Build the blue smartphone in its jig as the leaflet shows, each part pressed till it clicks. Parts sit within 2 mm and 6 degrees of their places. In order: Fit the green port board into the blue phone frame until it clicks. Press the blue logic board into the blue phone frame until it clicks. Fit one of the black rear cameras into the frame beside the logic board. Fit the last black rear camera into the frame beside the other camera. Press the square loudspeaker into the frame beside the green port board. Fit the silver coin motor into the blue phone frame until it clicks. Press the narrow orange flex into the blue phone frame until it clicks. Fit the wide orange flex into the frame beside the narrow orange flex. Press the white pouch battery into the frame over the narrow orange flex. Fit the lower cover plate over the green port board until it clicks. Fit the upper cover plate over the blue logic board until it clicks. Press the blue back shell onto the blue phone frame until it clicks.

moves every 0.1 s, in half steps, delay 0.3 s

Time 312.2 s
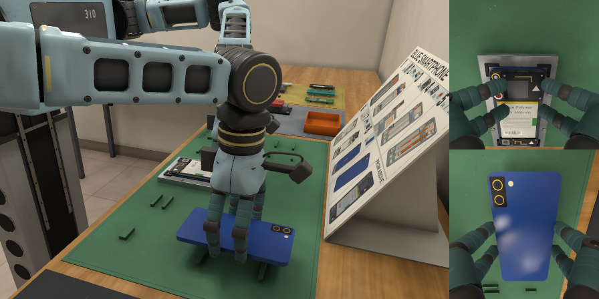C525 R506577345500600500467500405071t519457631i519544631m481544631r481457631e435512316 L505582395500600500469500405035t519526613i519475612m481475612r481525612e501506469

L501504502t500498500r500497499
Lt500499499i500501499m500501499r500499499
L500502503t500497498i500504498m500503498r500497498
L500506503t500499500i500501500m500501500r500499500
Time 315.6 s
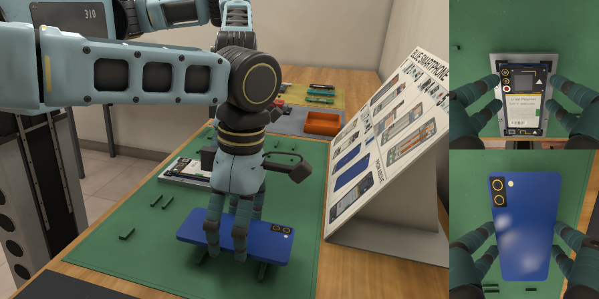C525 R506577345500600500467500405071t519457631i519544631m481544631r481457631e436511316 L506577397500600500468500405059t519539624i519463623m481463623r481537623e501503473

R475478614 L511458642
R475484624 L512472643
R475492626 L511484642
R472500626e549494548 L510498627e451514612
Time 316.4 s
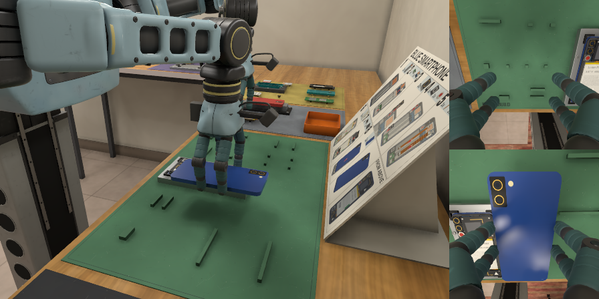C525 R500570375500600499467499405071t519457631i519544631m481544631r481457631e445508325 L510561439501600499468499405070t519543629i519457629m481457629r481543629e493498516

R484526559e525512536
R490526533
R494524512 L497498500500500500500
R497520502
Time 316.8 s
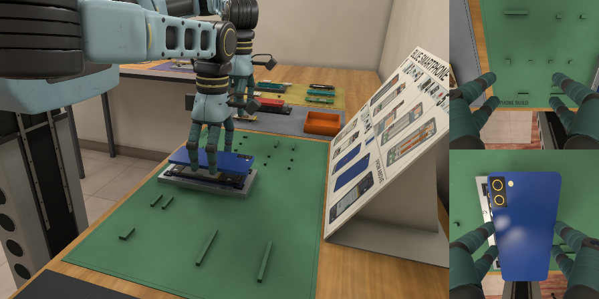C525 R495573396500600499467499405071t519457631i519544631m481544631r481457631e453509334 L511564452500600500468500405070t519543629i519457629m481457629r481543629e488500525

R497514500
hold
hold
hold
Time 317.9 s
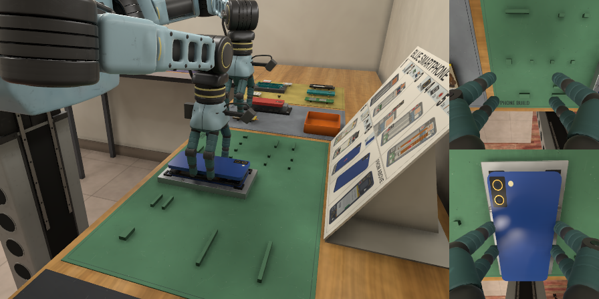C525 R494579402500600500467500405071t519457631i519544631m481544631r481457631e455511337 L511564453500600500468500405070t519543629i519457629m481457629r481543629e487501525

R499498498 L497500500
hold
R499500498500498500500
R497504500500496503500
R498508501
R498514501
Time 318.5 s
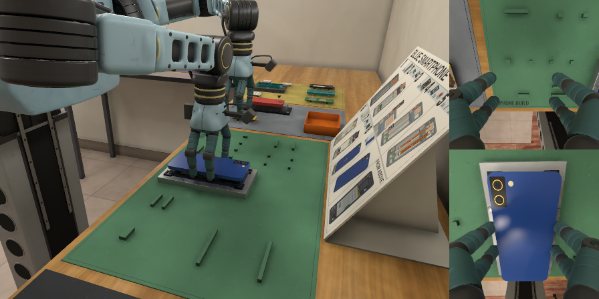C525 R494579401500600500467500405071t519457631i519544631m481544631r481457631e455511337 L511564452500600500468500405070t519543629i519457629m481457629r481543629e488500525

R497514500
R497510500
hold
hold
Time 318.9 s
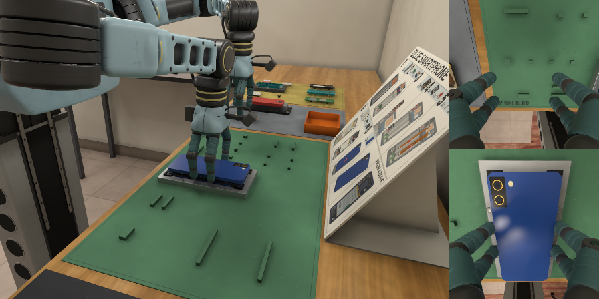C525 R494581402498600500469499405071t519457631i519544631m481544631r481457631e455512338 L511564452500600500468500405070t519543629i519457629m481457629r481543629e488500525

hold
Rt500504500i500493500m500493500r500507500
R497498500t500499500i500499500m500499500r500499500
R497496500t500498500i500502500m500502500r500498500
Rt500496500i500504500m500504500r500496500
R497496500
R497496500
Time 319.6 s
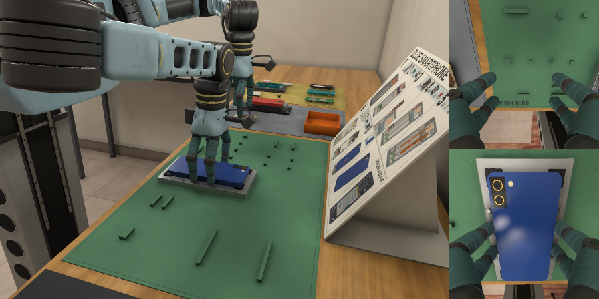C525 R494582402498600500469499405073t519456631i519545631m481545631r481456631e455513338 L511564452500600500468500405070t519543629i519457629m481457629r481543629e488500525

Rt500498500i500501500m500501500
Rt500499500
hold
R499498498
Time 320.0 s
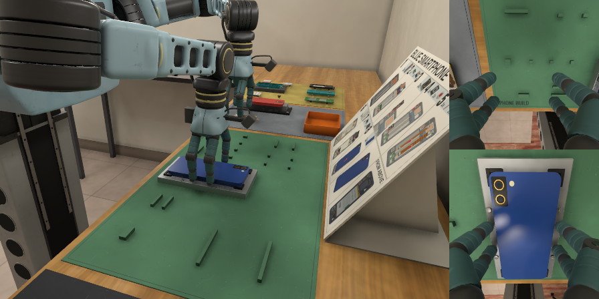C525 R494581402498600500469499405079t519453631i519548631m481548631r481453631e455512338 L511564452500600500468500405070t519543629i519457629m481457629r481543629e488500525

R499492498
R497486500
R497480500
R497478500
R497482500
hold
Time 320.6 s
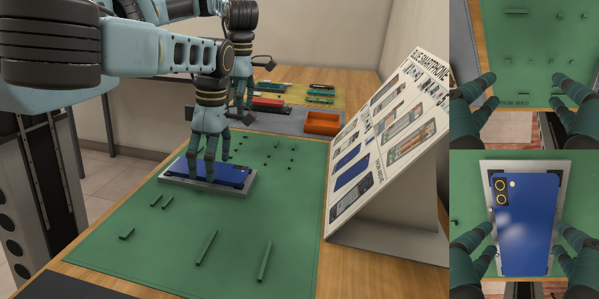C525 R494580402498600500469499405080t519452631i519548631m481548631r481453631e455512338 L511564452500600500468500405070t519543629i519457629m481457629r481543629e488500525

hold
hold
R498498497t500506500i500495500m500495500r500505500
R498496497t500512500i500489500m500489500r500511500
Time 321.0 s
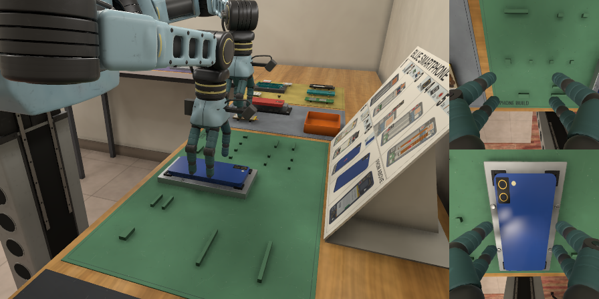C525 R494577402498600500469499405080t519452631i519548631m481548631r481453631e455511338 L511564452500600500468500405070t519543629i519457629m481457629r481543629e488500525

R498498497t500512500i500489500m500489500
R497502500t500511500i500489500m500489500r500511500
R497504500t500505500i500495500m500495500r500505500
R498504497t500504500i500495500m500495500r500505500
R498502497t500501500i500499500m500499500r500501500
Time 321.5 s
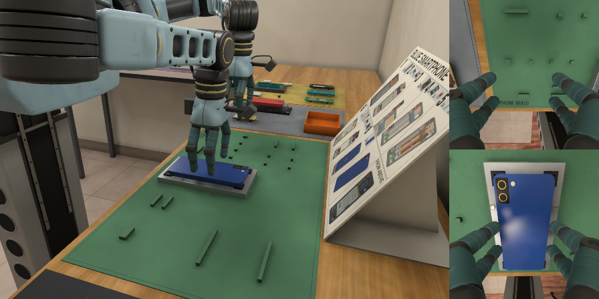C525 R494577402498600500469499405059t519464631i519539631m481539631r481462632e455510337 L511564452500600500468500405070t519543629i519457629m481457629r481543629e488500525

R498502497500502497500t500505499i500493499m500493499r500507499
Rt500501500i500497500m500497500r500502500
Rt500504499i500495499m500494499r500506499
R496500498t500499500i500499500m500499500r500499500
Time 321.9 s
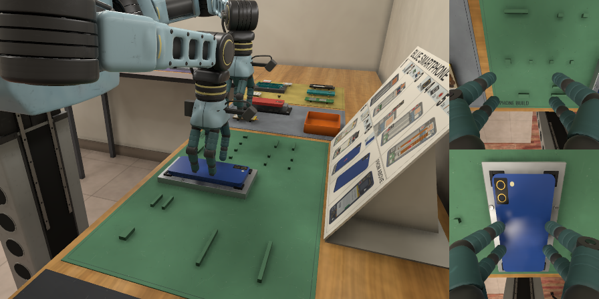C525 R494577401498600500469499405050t519468631i519534631m481534631r481467632e455511337 L511564452500600500468500405070t519543629i519457629m481457629r481543629e488500525

R496502498m500501500r500499500
R497504500i500501500
R497508500m500501500
R499512498
R499514498
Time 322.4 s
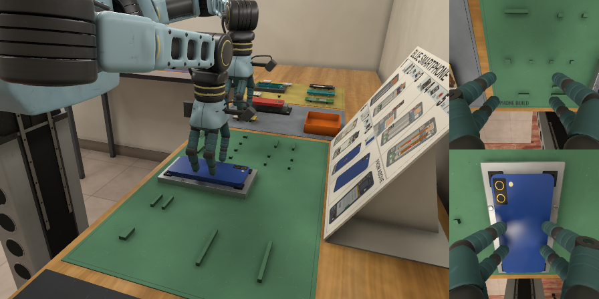C525 R494578401499600500468500405044t519470631i519530631m481530631r481470631e455511337 L511564452500600500468500405070t519543629i519457629m481457629r481543629e488500525

R499514498
R499518498
R499522498
R498526497t500499501i500500501
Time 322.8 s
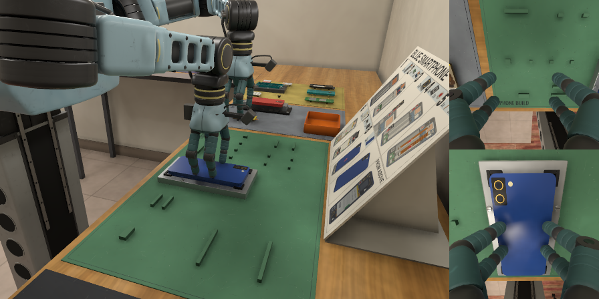C525 R494579401500600500468500405045t519470631i519531631m481531631r481469631e455512337 L511564452500600500468500405070t519543629i519457629m481457629r481543629e488500525

R498526497t500498501
Rm500500501r500499501
hold
hold
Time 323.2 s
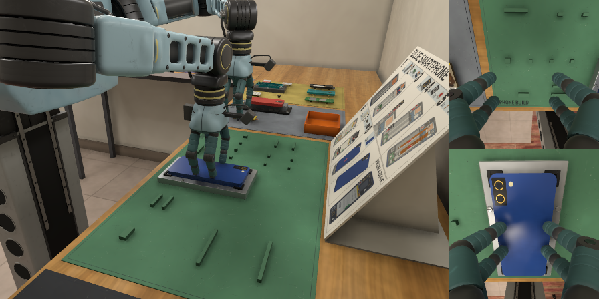C525 R494579401500600500468500405045t519470630i519531630m481531631r481470631e455512337 L510564452500600500468500405070t519543629i519457629m481457629r481543629e488500525

R499516498m500500501
R499506498t500497501r500498501
R499492498
R499480498t500497501i500500501m500500501
R497468500
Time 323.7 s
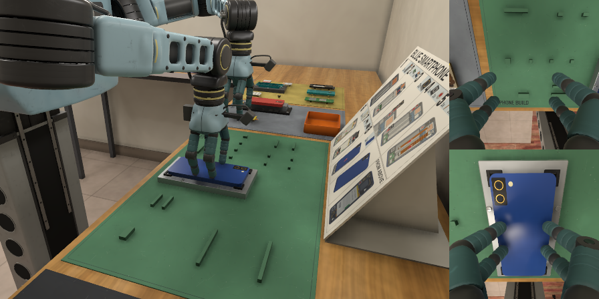C525 R494580401500600500468500405045t519470631i519531631m481531631r481469631e455512337 L510564452500600500468500405070t519543629i519457629m481457629r481543629e488500525

R494464499t500501500m500500499r500501500
R493474500i500500499m500500499
Rt500502499
hold
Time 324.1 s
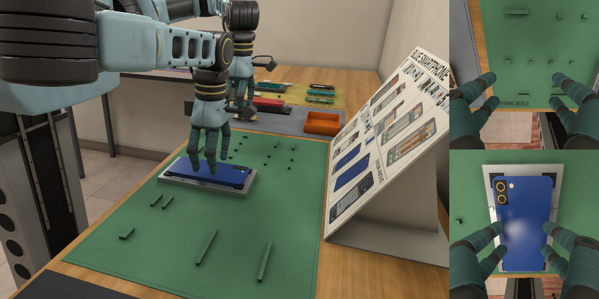C525 R494576401500600500468500405048t519467632i519531632m481531632r481468632e455511337 L511564452500600500468500405070t519543629i519457629m481457629r481543629e488501525

hold
hold
R496488495t500494500i500506500m500506500r500494499
R494472489t500488500i500512500m500512500r500488499
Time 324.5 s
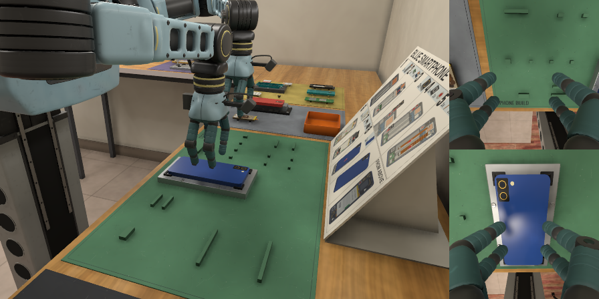C525 R494574401500600500468500405046t519469631i519531631m481531631r481469631e454509336 L511564452500600500468500405070t519543629i519457629m481457629r481543629e488500525

R486454475r500489500
R476440458
R464432435
R454432415
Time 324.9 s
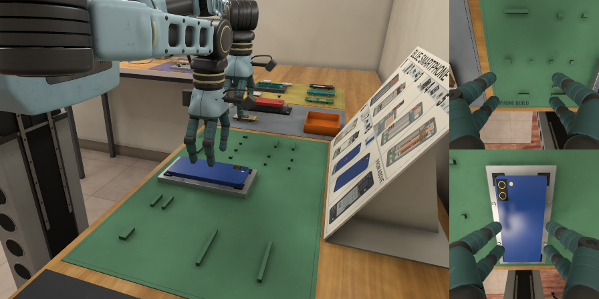C525 R494572401500600500468500405056t519464631i519536631m481536631r481464631e454508336 L511564452500600500468500405070t519543629i519457629m481457629r481543629e488500525

R447442400
R442458393
R446474401
R452490413e419500446
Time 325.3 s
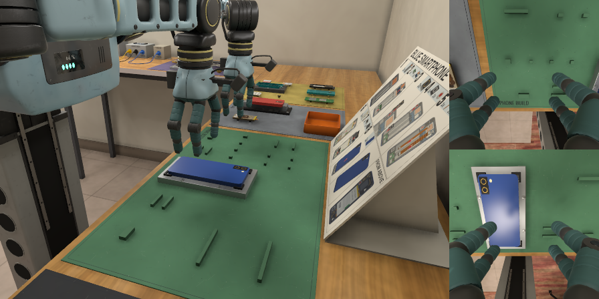C525 R489561391500600500468500405069t519457631i519543631m481543631r481457631e446504326 L511564452500600500468500405070t519543629i519457629m481457629r481543629e488500525

R466504438
R477510460
R487510480500500500500
hold
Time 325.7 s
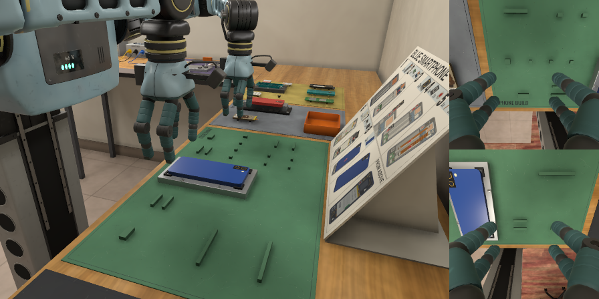C525 R479555371500600500468500405069t519457631i519543631m481543631r481457631e431503314 L511564452500600500468500405070t519543629i519457629m481457629r481543629e488501525

hold
hold
hold
hold
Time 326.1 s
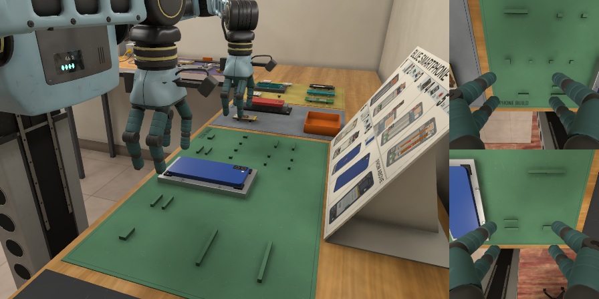C525 R477557368500600500468501405069t519457631i519543631m481543631r481457631e425504311 L511564452500600500468500405070t519543629i519457629m481457629r481543629e488501525

hold
hold
hold
hold
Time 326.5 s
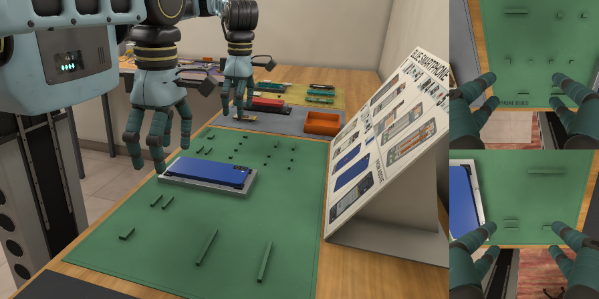C525 R477557368500600500468500405069t519457631i519543631m481543631r481457631e425504311 L511564452500600500468500405070t519543629i519457629m481457629r481543629e488501525

hold
hold
hold
hold
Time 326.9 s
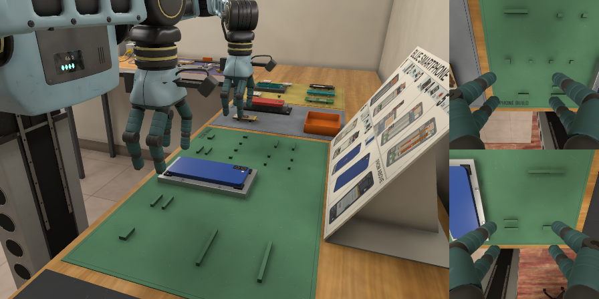C525 R477557368500600500468500405069t519457631i519543631m481543631r481457631e425504311 L511564452500600500468500405070t519543629i519457629m481457629r481543629e488501525

done
